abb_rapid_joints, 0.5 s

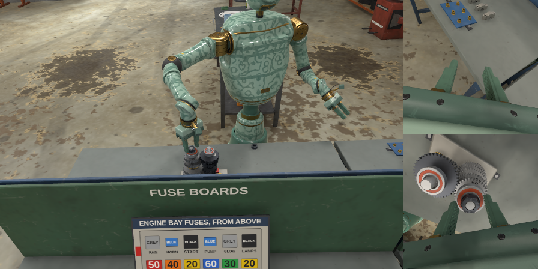R joints 87 72 -93 71 121 -98 -170, 448 -560 233, 0 1 -100, 32 -95 0, 45. L joints -8 26 -14 121 1 -80 -101, 430 333 127, 74 36 -57, 45 -89 2, 45. Torso joints 455. Base. Camera 1369 -845 1018, -75 27 -60, 38 92 -5
T_ROB_R: MoveAbsJ [87.3,71.7,-93.1,71.0,121.3,-97.8,-169.7], vmax, fine, tool0;
T_ROB_R: g_MoveTo 45.2;
T_ROB_L: MoveAbsJ [-8.1,25.7,-14.2,121.2,1.3,-79.9,-100.6], vmax, fine, tool0;
T_ROB_L: g_MoveTo 44.8;
Set_torso [455.2];
Set_base [0.0,0.0,0.0];

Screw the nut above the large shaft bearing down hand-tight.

T_ROB_R: MoveAbsJ [59.3,68.9,-52.5,71.1,114.7,-111.8,-171.6], vmax, fine, tool0;
T_ROB_L: MoveAbsJ [-8.1,25.7,-14.1,121.5,1.5,-80.1,-100.7], vmax, fine, tool0;
Set_torso [454.1];
Set_base [0.1,0.0,0.0];
